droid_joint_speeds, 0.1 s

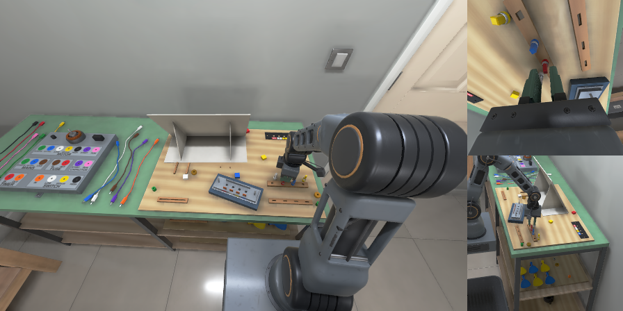R joints 4 12 128 0 40 -79, 403 -23 79, 0 0 -100, -96 26 0, 18. Torso joints 437. Base. Head 2 50. Camera 17 169 661, 64 2 -77, 4 -100 0

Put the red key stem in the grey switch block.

[0.00, 0.18, 0.03, 0.00, -0.21, -0.18, 0.80, 0.000, 0.000, 0.000, 0.00, 0.00, 0.00]
